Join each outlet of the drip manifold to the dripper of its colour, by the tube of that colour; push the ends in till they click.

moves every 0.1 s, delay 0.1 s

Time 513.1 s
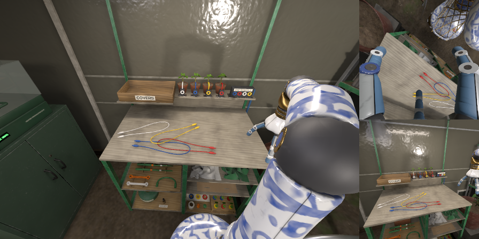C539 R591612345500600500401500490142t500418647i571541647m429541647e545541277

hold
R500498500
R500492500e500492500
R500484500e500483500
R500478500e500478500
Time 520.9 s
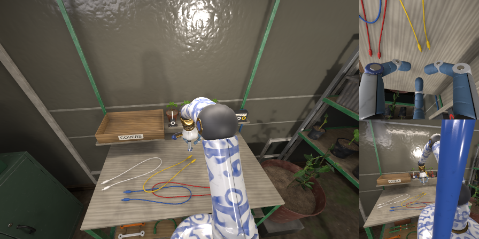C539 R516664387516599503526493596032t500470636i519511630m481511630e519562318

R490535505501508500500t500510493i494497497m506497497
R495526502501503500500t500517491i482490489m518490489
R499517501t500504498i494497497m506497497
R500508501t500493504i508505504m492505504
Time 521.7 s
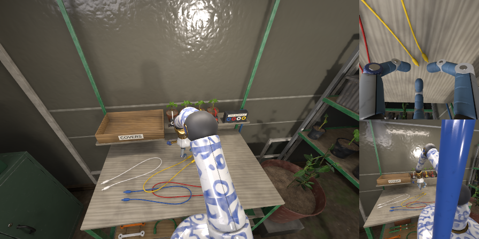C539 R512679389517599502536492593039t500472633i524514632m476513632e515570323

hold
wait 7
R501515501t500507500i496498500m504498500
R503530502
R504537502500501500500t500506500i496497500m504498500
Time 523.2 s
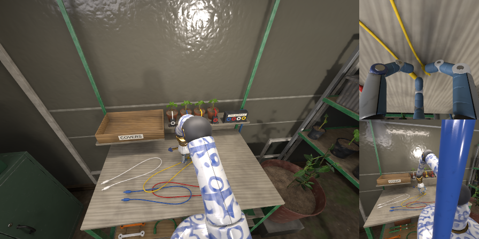C539 R513698390517599501537493592025t500480633i518510632m482510632e513581331

R500508500t500504500i496498500m504497500
R500504500t500504500i496498500m504497500
R500502500t500504500i496498500m504497500
R500501500t500504500i496498500m504498500
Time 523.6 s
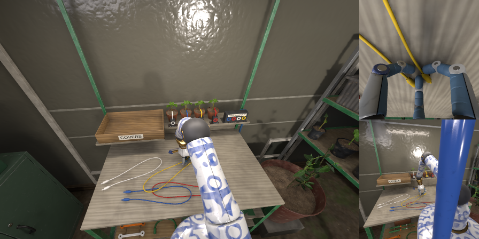C539 R513702390517599501537492592015t500484633i513508632m487507633e513583332

Rt500504500i496498500m505498500
R500501500t500504500i496497500m505498500
Rt500505500i496497500m505498500
Rt500505500i500499500m505498500
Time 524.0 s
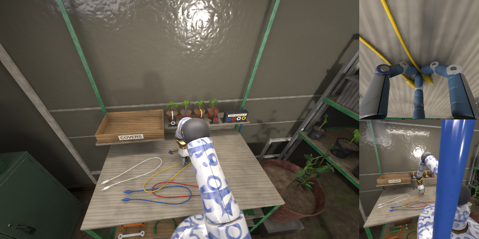C539 R513702391516599502537492592008t500488633i511507633m490505633e513583332

Rt500506499m506498499
Rt500506499m506498499
Rt500506499m506497499
Rt500501499m507497499
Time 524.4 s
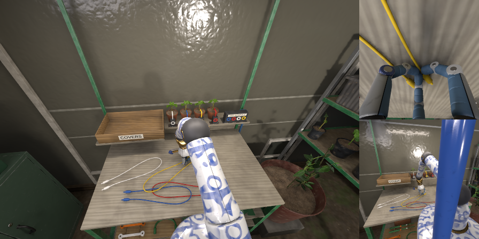C539 R513702390516599502537492592003t500493634i511507633m493503634e513583332

Rt500505497i495496497m507497495
Rt500512491i485490488m516492485
Rt500519484i477486478m523488474
R500498500t500521482i475485475m525486471
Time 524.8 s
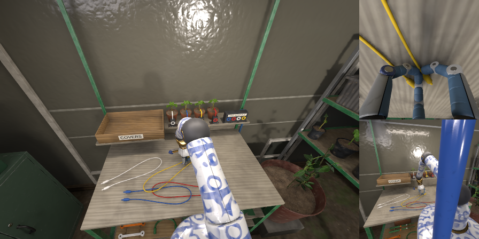C539 R513702390516599502537492592001t500494633i511507633m494502634e513583332

R500495499
R500490499
R500487500t500519483
R500482500
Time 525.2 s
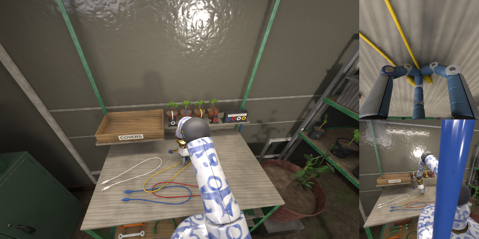C539 R513699390516599502537492592000t500495633i510507633m494502633e513580331

R500476500
R500471499
R500470500
R500481500
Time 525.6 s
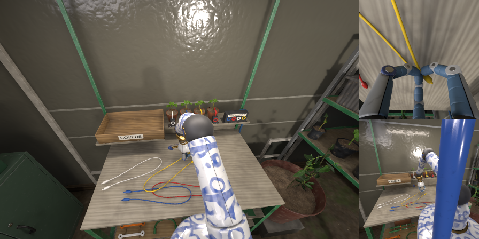C539 R513688390516599502537492592000t500495633i510507633m494502633e514573326

R500493500
hold
hold
R501490500t500522480i474484471m528485467
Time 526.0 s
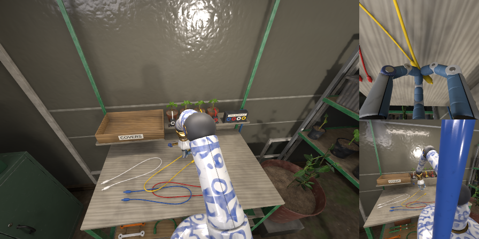C539 R513685390517599502537492592000t500495633i510507633m494502633e515573326

R501478500500499500500t500522479i473483469m529484465
R503467500501493500500
R505460499503486500500t500522479
R509455498504479501500
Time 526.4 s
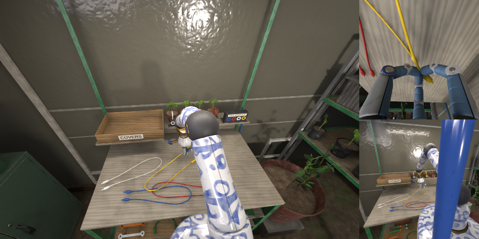C539 R514674390516599504530491595000t500495632i510507632m494503633e518565320

R513452498504474501500
R519454499504471501500
R525459500505470502500
R533464502505470503500
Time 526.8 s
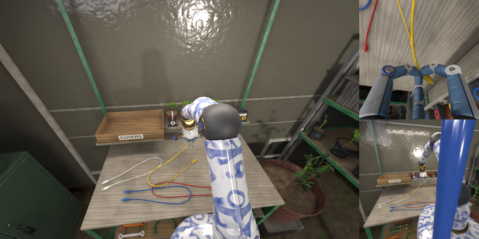C539 R520654390510598517491484598000t500495632i509507632m494503633e529552307

R538473506504472503500
R540491515503474503500
R537507522502477503500
R526517524501485502500
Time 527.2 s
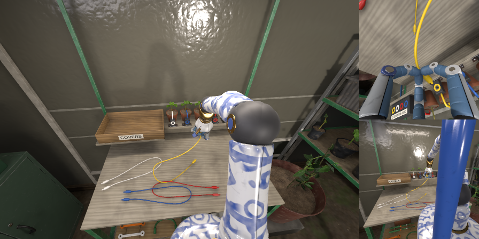C539 R536646395497597525454477586000t500495632i509507633m494502633e542552306

R513520522501493501500
R504517517
R500511511
R499505505
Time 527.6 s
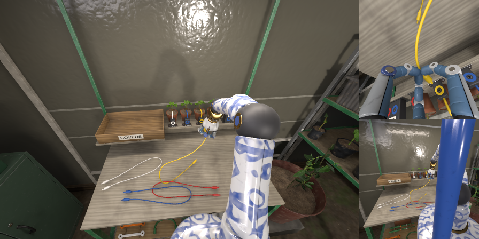C539 R542653403493597525446475580000t500495632i509507633m494502633e545558314

hold
R500500500
hold
hold
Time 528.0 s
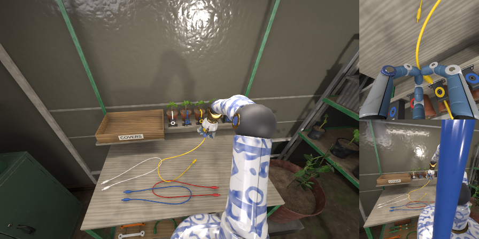C539 R541654404493596525446475580000t500495632i509507633m494502633e545558314

hold
hold
hold
hold
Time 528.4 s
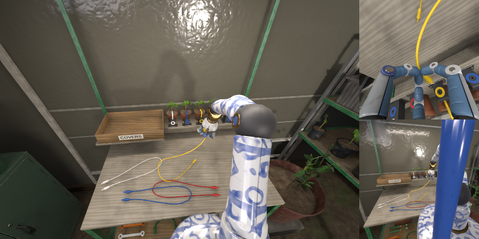C539 R541654404493596526446475580000t500495632i509507633m494503633e545558314

hold
hold
R499498508501500500500
R498496516502500500500
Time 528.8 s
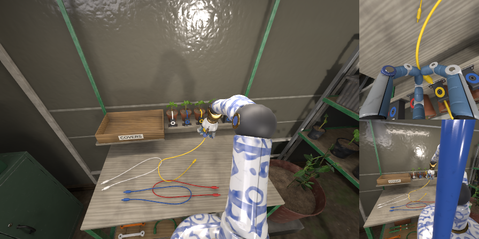C539 R541654404493596526446475580000t500495632i509507633m494503633e545559315

R497497520503501500500
R497498521
R497499518502500500500
R498500515502500500500
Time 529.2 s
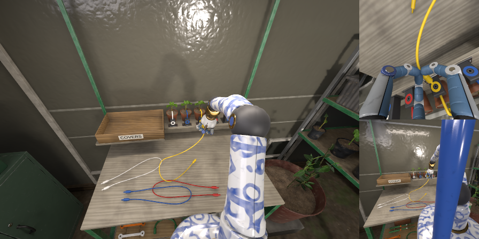C539 R540653413493596529447472580000t500495632i509507633m494503633e544563320

R499501511
R500501509
R501502507
R501502506501500500500
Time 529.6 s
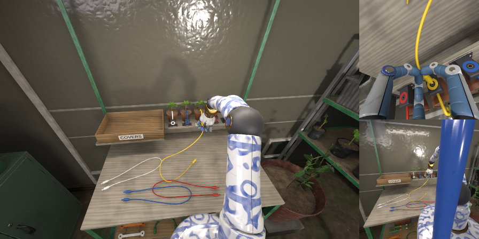C539 R540653418493595530447471580000t500495632i509507633m494503633e544566322

R500502505
R500501504
R500499503503500501500
R500496502506501501500
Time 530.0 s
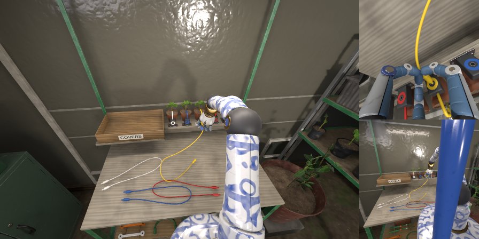C539 R540654420493595531447470579000t500495632i509507633m494503633e545567323

R500495501507501501500
R499496501507500501500
R499497504
R499499506
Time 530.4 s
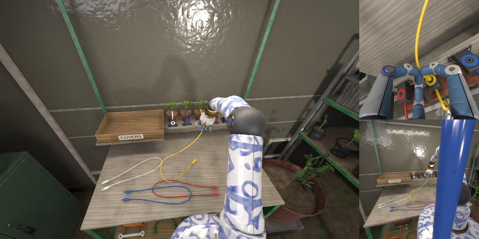C539 R540652421492591540448462576000t500495632i509506633m494502633e545564321

R499500506
hold
hold
hold
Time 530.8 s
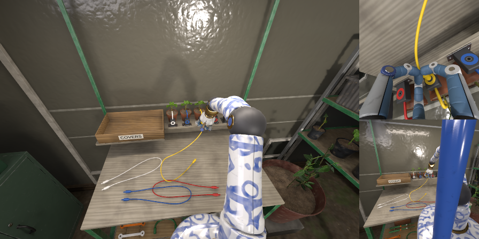C539 R540653422492591540448462576000t500495632i510506632m494502633e545565321

R498500507
R498500510
R499500510
R500498510
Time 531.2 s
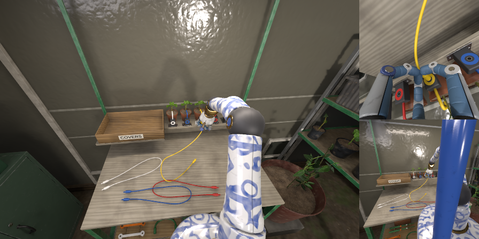C539 R540653423492591540448462576000t500494633i510504632m494500633e545566323

R499498510
R497497510
R495499510
R495501510
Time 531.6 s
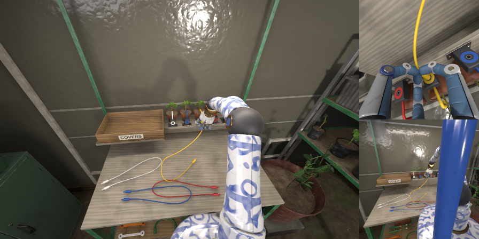C539 R539652424492591540448462576000t500493632i510503632m494500633e545566324

R498504508
R500503507
R501502507
R501500507
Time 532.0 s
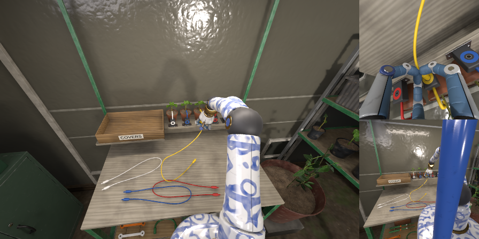C539 R539653425492591540448462576000t500493632i510503632m494500632e545567324

R500500507
R499500506
R499500502
R500500498
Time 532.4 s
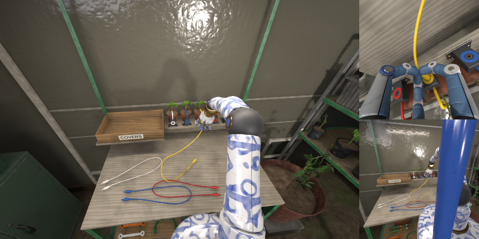C539 R540652424492591540448462576000t500493632i510504632m494500632e545566323

R501499495
R501499493t500523480i474486472m528487468
R501499494t500519484i478488478m525488475
Rt500520482i476486475m526486472
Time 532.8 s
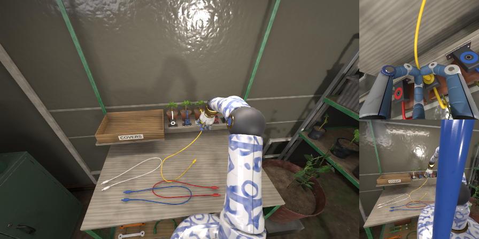C539 R540652422492591540448462576000t500495633i509506632m494502633e545565321

R500499496t500522479i474485471m528485467
Rt500523478i473484469m529484465
Rt500522479m529485466
R500499498t500512487i481488480m520489478
R500499500t500493496i499499494m500501494
R500499500t500479501i513507500m484511499
R501499498t500477501i516509501m481514501
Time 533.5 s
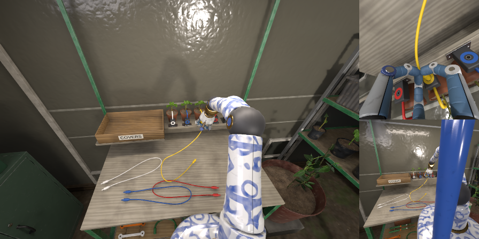C539 R540653423492591540448462576003t500491631i510507631m493502631e545566322

R501498495t500480502i517508502m480514502
R501499492t500493500i508504501m491506501
R501497489i502501501m498501501
R502493485t500502500
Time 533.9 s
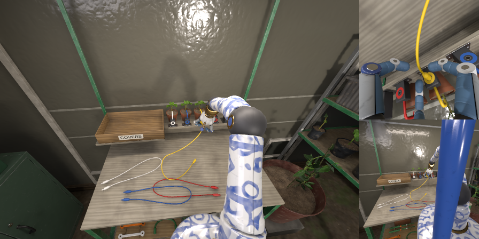C539 R540652420492591540448462576044t500470633i526515632m474515632e545563319

R502488483m501499500
R502485482
R501485479499499500500
R498488473498498499500
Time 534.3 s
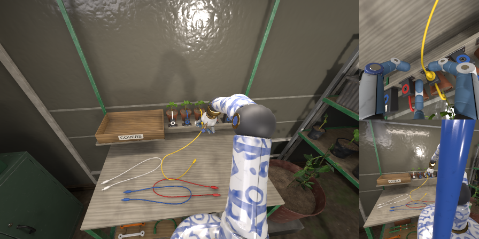C539 R541647413492591541448462576041t500472633i525514633m476514632e546556311

R493497465496496497500
R486508460494493496500
R480522462492491495500
R477535467491490494500
